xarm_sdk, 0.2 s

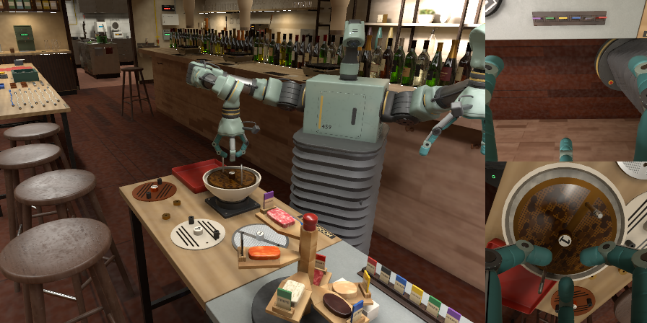R 379 -298 964, 0 0 -100, 89 -45 0, 34, tips 0 -25 133, 21 13 133, -22 13 132. L 527 363 1141, 0 0 -100, 0 -100 0, 142, tips 0 82 147, 71 -41 147, -71 -41 147. Base. Camera 1375 259 1411, -82 -43 -37, -46 89 0
right.set_servo_cartesian([378.9, -298.2, 964.2, -179.9, -0.2, 63.5])
right.set_gripper_position(204)
right.move_thumb(0.0, -25.4, 132.5)
right.move_index(21.4, 12.5, 132.7)
right.move_middle(-21.6, 12.5, 132.4)
left.set_servo_cartesian([526.7, 363.5, 1140.8, 179.9, 0.1, 0.0])
left.set_gripper_position(850)
left.move_thumb(0.0, 82.0, 146.6)
left.move_index(71.1, -41.0, 146.5)
left.move_middle(-71.1, -41.0, 146.5)
base.move(0.0, 0.0, 0.0)

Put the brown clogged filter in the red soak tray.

right.set_servo_cartesian([378.8, -297.8, 914.9, -180.0, -0.1, 63.5])
right.set_gripper_position(206)
right.move_thumb(0.0, -25.3, 132.5)
right.move_index(21.3, 12.7, 132.8)
right.move_middle(-21.0, 12.8, 132.3)
left.set_servo_cartesian([526.8, 363.6, 1140.8, 180.0, 0.1, 0.0])
